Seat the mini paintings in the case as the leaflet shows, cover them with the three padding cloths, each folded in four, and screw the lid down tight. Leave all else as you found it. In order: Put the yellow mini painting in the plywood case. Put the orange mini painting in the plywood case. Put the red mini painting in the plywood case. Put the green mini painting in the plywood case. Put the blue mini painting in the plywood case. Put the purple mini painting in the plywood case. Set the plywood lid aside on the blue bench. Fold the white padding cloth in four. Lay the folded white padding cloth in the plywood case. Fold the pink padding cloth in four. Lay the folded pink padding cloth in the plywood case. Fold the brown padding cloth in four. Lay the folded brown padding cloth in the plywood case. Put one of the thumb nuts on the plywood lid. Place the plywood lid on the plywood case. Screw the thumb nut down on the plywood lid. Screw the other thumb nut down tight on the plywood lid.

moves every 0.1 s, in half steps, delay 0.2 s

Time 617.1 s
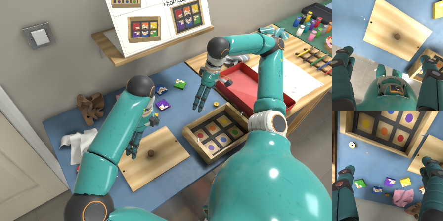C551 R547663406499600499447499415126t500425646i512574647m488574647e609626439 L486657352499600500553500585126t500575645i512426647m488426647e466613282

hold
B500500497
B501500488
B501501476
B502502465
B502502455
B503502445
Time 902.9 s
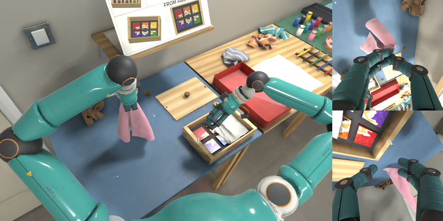C551 R549671381443581490475471408040t500471645i512528647m488528646e645636350 L472638375494592538468462587000t500507644i512500646m488498645e417615319

R486502497514474516500 L501482492501508503500
R486500497515476516500 L501480492501508503500
R487500495516476514500 L501480492501508503500
R487500495516478514500 L501482492501508503500
R485502495514478514500 L501484492501508504500
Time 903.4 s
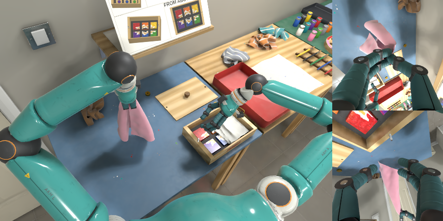C551 R544671380435574487501483401040t500471645i512528647m488528646e645636350 L473633373494592540477460589000t500507644i512500646m488498645e418612318

R487502495512480513500 L500484494501508504500
R491500497512484513500 L501486496501508503500
R492500497511488510500 L501490496
R494500498508492507500 L501492496500504500500
R496500499
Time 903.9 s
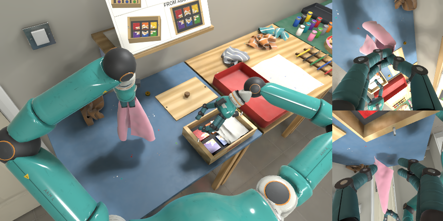C551 R541671379429568483521498402040t500471645i512528647m488528646e645638351 L473628371494591541485458590000t500507644i512500646m488498645e418611317

R498502499502498501500
L498500499
R500500500
hold
hold
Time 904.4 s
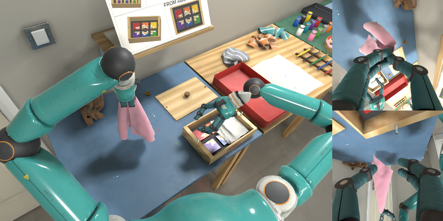C551 R540672378428567483524502403040t500471645i512528647m488528646e645638351 L473628371495591541486459590000t500507644i512500646m488498645e418610317

hold
B500500504
B500501516
B500501533
B500502548
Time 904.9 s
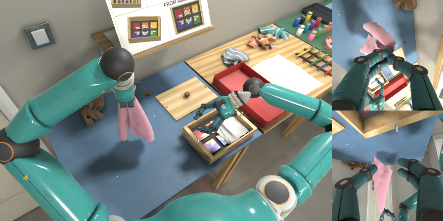C551 R539671378428567483525501403040t500471645i512528647m488528646e645638351 L472628370495591541485459590000t500507644i512500646m488498645e418610316

B501502559
B501502564
B500502564
B500502558
B500502549
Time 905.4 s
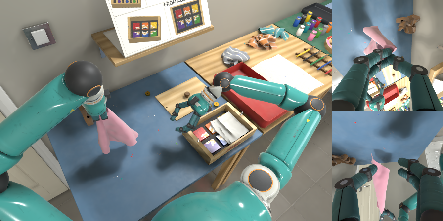C551 R514671377433567468544501410040t500471645i512528647m488528646e626638371 L451628356486591539467459585000t500507644i512500646m488498645e409610294

B500501535
B500501518
hold
hold
hold
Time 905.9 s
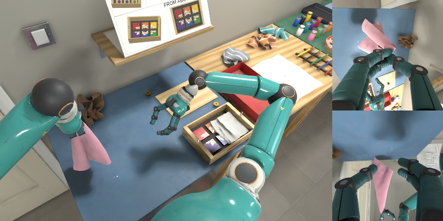C551 R498671374438567459556501417040t500471645i512528647m488528646e607638384 L438628343481591537456459579000t500507644i512500646m488498645e405610274

hold
hold
hold
hold
hold
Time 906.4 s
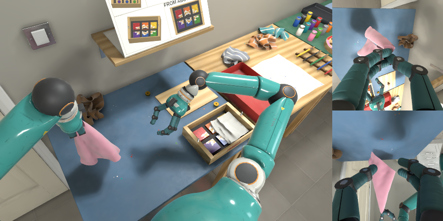C551 R499671374438567459556501417040t500471645i512528647m488528646e607638384 L438628344481591537456459580000t500507644i512500646m488498645e405610274

hold
hold
hold
hold
hold
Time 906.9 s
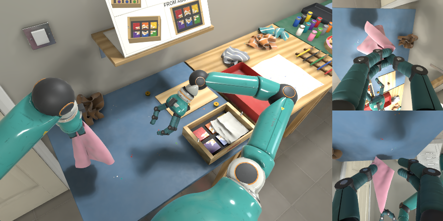C551 R499671374438567459556501417040t500471645i512528647m488528646e607638384 L438628343481591537456459579000t500507644i512500646m488498645e405610274

hold
hold
hold
hold
hold
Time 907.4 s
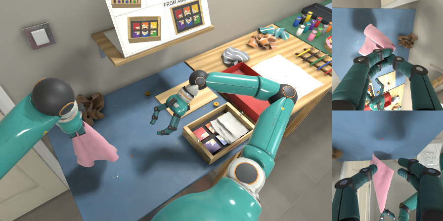C551 R499671374438567459556501417040t500471645i512528647m488528646e607638384 L438628343481591537456459580000t500507644i512500646m488498645e405610274

hold
hold
hold
hold
hold
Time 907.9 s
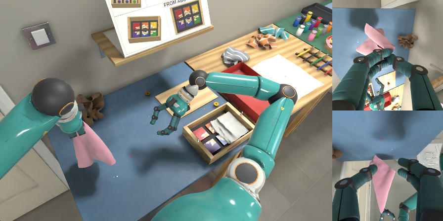C551 R499671374438567459556501417040t500471645i512528647m488528646e607638384 L438628343481591537456459579000t500507644i512500646m488498645e405610274

hold
hold
hold
hold
hold
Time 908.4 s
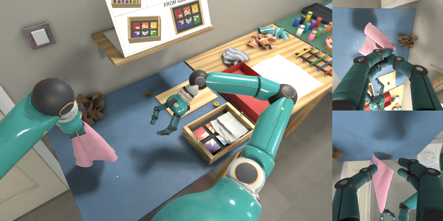C551 R499671374438567459556501417040t500471645i512528647m488528646e607638384 L438628343481591537456459579000t500507644i512500646m488498645e405610274

hold
hold
hold
hold
hold
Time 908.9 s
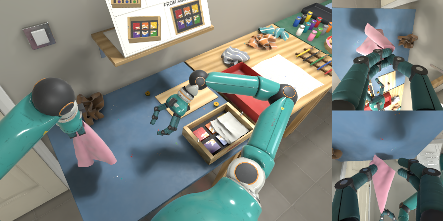C551 R499671374438567459556501417040t500471645i512528647m488528646e607638384 L438628343481591537456459579000t500507644i512500646m488498645e405610274

hold
hold
hold
hold
hold
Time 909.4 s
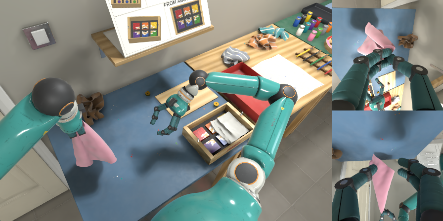C551 R499671374438567459556501417040t500471645i512528647m488528646e607638384 L438628343481591537456459579000t500507644i512500646m488498645e405610274

hold
hold
hold
hold
hold
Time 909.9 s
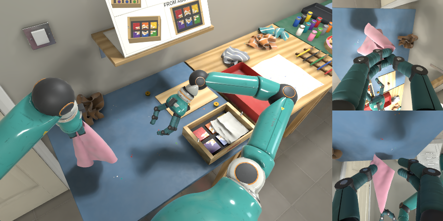C551 R499671374438567459556501417040t500471645i512528647m488528646e607638384 L438628343481591537456459579000t500507644i512500646m488498645e405610274

hold
hold
hold
hold
hold
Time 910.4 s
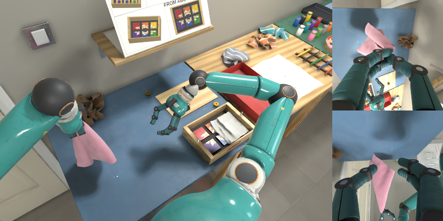C551 R499671374438567459556501417040t500471645i512528647m488528646e607638384 L438628343481591537456459579000t500507644i512500646m488498645e405610274

hold
hold
hold
hold
hold
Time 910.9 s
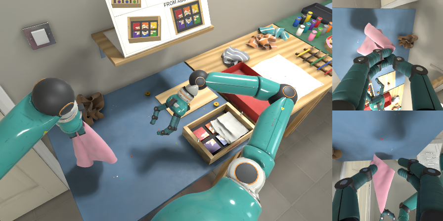C551 R499671374438567459556501417040t500471645i512528647m488528646e607638384 L438628343481591537456459579000t500507644i512500646m488498645e405610274

hold
hold
hold
hold
R498500499 L500500500499508502500
R496502501 L500500500496516505500
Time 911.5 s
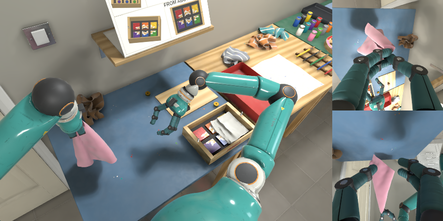C551 R499671374438567459556501417040t500471645i512528647m488528646e607638384 L438628343481591537456459579000t500507644i512500646m488498645e405610274

R492502499 L500500500495520509500
R492504499 L502500501494524511500
R492504499499500502500 L503498499494528511500
R490504498 L503498499494530511500
R490504498 L500498500494530511500
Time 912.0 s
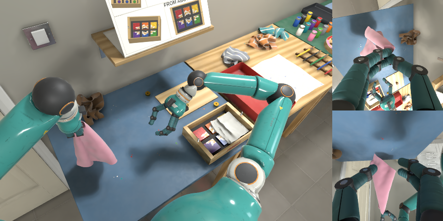C551 R497672373438567459556501417040t500471645i512528647m488528646e606639385 L439628343481591536474460588000t500507644i512500646m488498645e405611275

R490504498497500501500 L500500500494530511500
R492502499 L502500501494530511500
R492502499 L503500499494530511500
R490504498 L501498498494530511500
R490504498 L500500500496532511500
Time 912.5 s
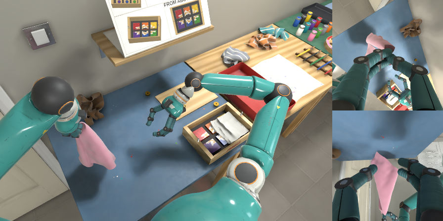C551 R495673373437566458556501417040t500471645i512528647m488528646e604639386 L439627343482591536504464593000t500507644i512500646m488498645e405612276

R489504500499500502500 L502500501496532511500
R491504501 L503498499494530511500e501498498
R492504499 L502498501493530512500
R492504499 L500500500493530512500
R490504498497500501500 L500500500494530511500
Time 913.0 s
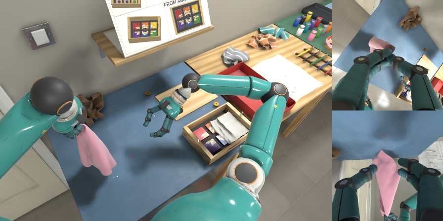C551 R492674373437565458556501417040t500471645i512528647m488528646e602640388 L439627343483592536535471589000t500507644i512501646m488498646e405612276

R490502498 L502500501494530511500
R490502498 L503500499494530511500
R492504499 L503498499496530511500
R492504499 L501498498496530511500
R490504498499500502500 L500500500494530511500
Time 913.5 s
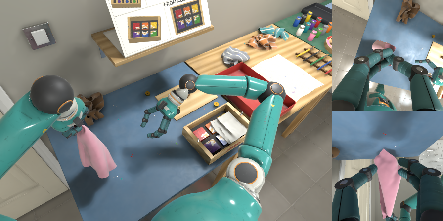C551 R489675373436564457556501417040t500471645i512528647m488528646e599641389 L440627343484592536562481576000t500506644i512501646m488498646e405613278

R490504498 L502500501494530511500
R490504498 L502500501494530511500
R490504498 L500498500496530511500
R492504499497500501500 L500498500496530511500e499498496
R492502499 L501500498494530511500e502490490
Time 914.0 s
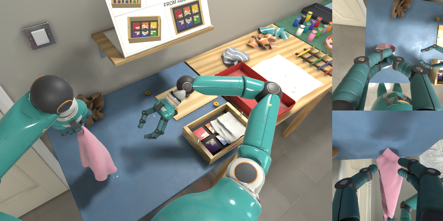C551 R486676372436563457556501417040t500471645i512528647m488528646e597641390 L440627343485592536583492556000t500506643i512501646m488498646e405614279

R490502498 L503500499494530511500e502488488
R490504498 L503498499496530511500
R492504499 L500498500496530511500i500516491
R492504499499500502500 L502500501495530509500
R492504499 L501498503497528509500
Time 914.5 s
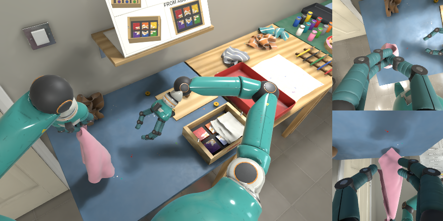C551 R484677372435563456556500417040t500471645i512528647m488528646e595642391 L441626343485592536595504529000t500506643i512501645m488498646e405613277

R492502499 L500500500497524509500
R494502500 L500500500495520507500
R494502500 L500500500496518505500i500517490
L500500500498514506500
R498500499
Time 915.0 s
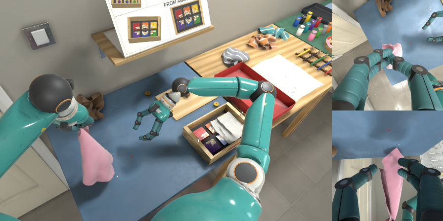C551 R482678372435562456556500417040t500471645i512528647m488528646e593643392 L441626343486592535599513506000t500506643i512501646m488498646e405614279

L503500499500502500500
hold
hold
hold
hold
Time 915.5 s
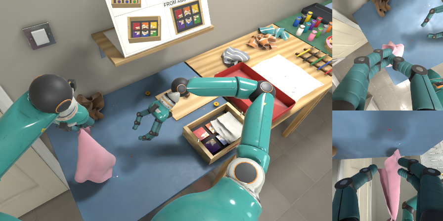C551 R481678372435562456556500417040t500471645i512528647m488528646e593643392 L441626343486592536599514501000t500506643i512501646m488498646e405614279

hold
hold
hold
hold
hold
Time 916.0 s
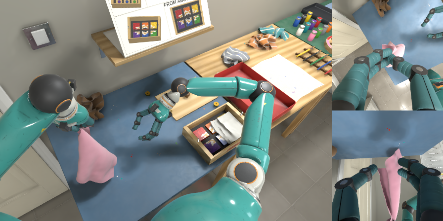C551 R481678372435562456556500417040t500471645i512528647m488528646e593643392 L441626343486592536599514501000t500506643i512501646m488498646e405614279

hold
hold
hold
hold
hold
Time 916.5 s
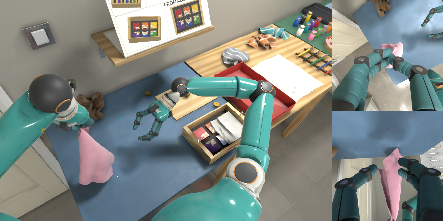C551 R481678372435562456556500417040t500471645i512528647m488528646e593643392 L441626343486592536599514501000t500506643i512501646m488498646e405614279

hold
hold
hold
hold
hold
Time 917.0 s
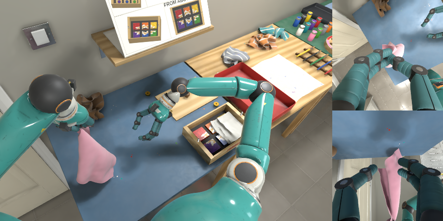C551 R481678372435562456556500417040t500471645i512528647m488528646e593643392 L441626343486592536599514501000t500506643i512501646m488498646e405614279

hold
hold
hold
hold
hold
hold
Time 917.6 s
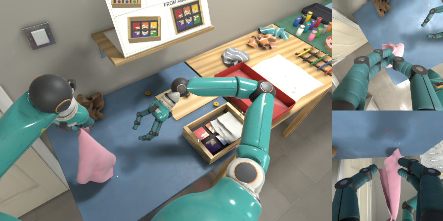C551 R481678372435562456556500417040t500471645i512528647m488528646e593643392 L441626343486592536599514501000t500506643i512501646m488498646e405614279

hold
hold
hold
hold
hold
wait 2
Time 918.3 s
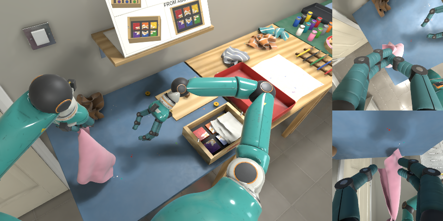C551 R481678372435562456556500417040t500471645i512528647m488528646e593643392 L441626343486592536599514501000t500506643i512501646m488498646e405614279

hold
hold
hold
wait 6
R494500500497498501500t500503500i500497500m500497500 L498498499500508500500
R485500499497496503500t500505499i500496499m500497499 L497498497498516499500
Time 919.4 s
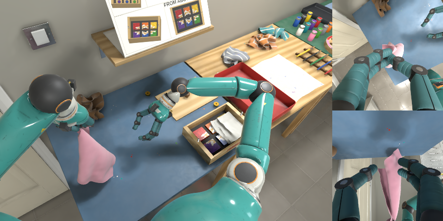C551 R481678372435562456556500417040t500471645i512528647m488528646e593643392 L441626343486592536599514501000t500506643i512501646m488498646e405614279

R479502499496496505500t500502500i500498500m500498500 L496500494498522499500
R475502497496494505500t500505499i500495499m500496499 L498500493498526499500e492506487
R474502497496494505500t500499500i500501500m500501500e473508509 L499500491498528499500
R474500497495494507500i500501500m500500501e476506508 L497500490498530499500
R472500496495494507500t500498501m500501501e473514509 L497500490500532500500e492502482
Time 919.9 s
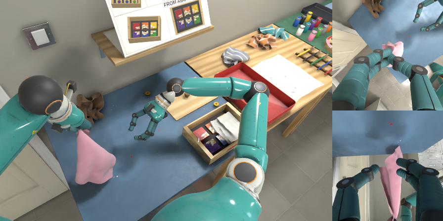C551 R476678371435558451560499420031t500476645i512524646m488524646e588645394 L441626341493593536597514483000t500506643i512501646m488498646e403615277

R471502498495494507500e473522511 L496500492500530500500e492500476
R473502499496494505500e473524511 L496500492500528500500
R475500497496494505500e474526508 L498498493502528501500
R477500498496496505500e476522506 L498500493503526499500
R482500498496496505500e483520505 L498500493501522498500
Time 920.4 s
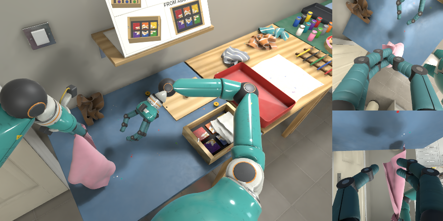C551 R469678370435553445564500424034t500474646i512525646m488525647e581650397 L440626339503593536589514456000t500506643i512501646m488498646e401617272

R485502499e486520503 L498500495500516500500
R487502500499498504500e490522503 L499500497502512501500
hold
L498500499500502500500
hold
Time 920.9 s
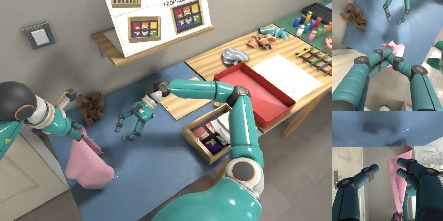C551 R464678370435549442567501426034t500474646i512525646m488525647e576655398 L440626338510592537580515442000t500506643i512501646m488498646e399619271

hold
R500500500
hold
hold
hold
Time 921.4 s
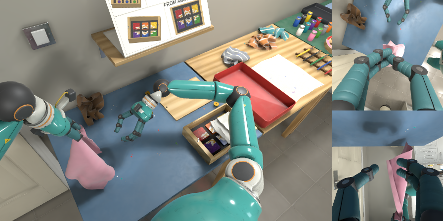C551 R464678370435549442567501426034t500474646i512525646m488525647e576656398 L440626338510593537580515441000t500506643i512501646m488498646e399619271

hold
hold
hold
hold
hold
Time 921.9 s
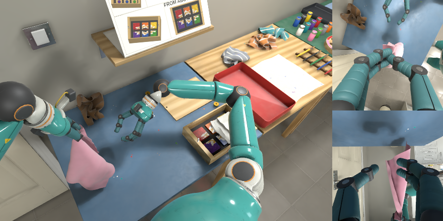C551 R464678370435549442567501426034t500474646i512525646m488525647e576656398 L440626338510593537580515441000t500506643i512501646m488498646e399619271

hold
hold
hold
hold
hold
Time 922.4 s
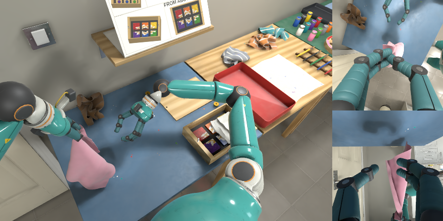C551 R464678370435549442567501426034t500474646i512525646m488525647e576656398 L440626338510593537580515441000t500506643i512501646m488498646e399619271

hold
hold
hold
hold
hold
